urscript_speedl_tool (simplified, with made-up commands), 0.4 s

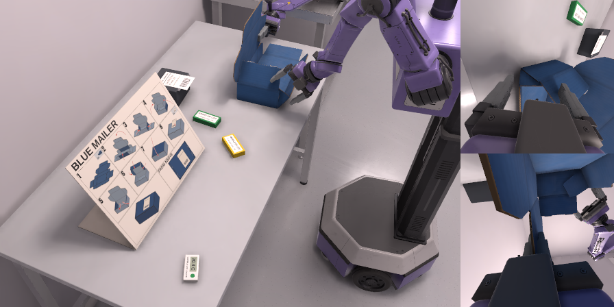R 98 921 1511, -40 0 -92, 91 8 -40, 7. L 181 968 1248, -59 75 31, -66 -67 34, 94. Base. Camera 1060, 0 72 70, 100 0 0

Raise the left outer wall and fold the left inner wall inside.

right: speedl(in_tool([-0.001, 0.002, 0.001, -0.16, -0.01, 0.00]), a=5)
right: rq_move(255)
left: speedl(in_tool([-0.017, 0.014, 0.011, -0.11, 0.01, -0.01]), a=5)
left: rq_move(22)
set_base([0.000, 0.000, 0.000])
